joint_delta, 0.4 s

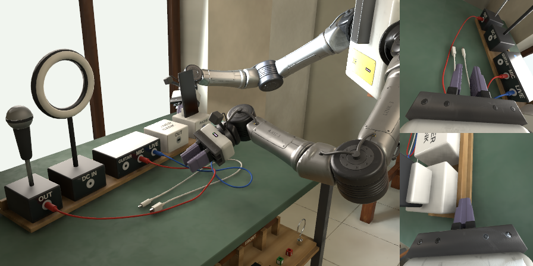R joints 48 24 -41 68 86 -69 141, 648 -120 44, 14 75 -65, 88 -40 -26, 0. L joints 41 47 -58 110 -6 -87 -81, 587 326 89, 77 47 -43, 60 -76 24, 20. Torso joints 253. Base. Camera 526 1212 529, 4 -92 -38, -100 -4 0

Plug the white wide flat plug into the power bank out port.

R499500500500500501500500 L475515568423554558592500 B500500500
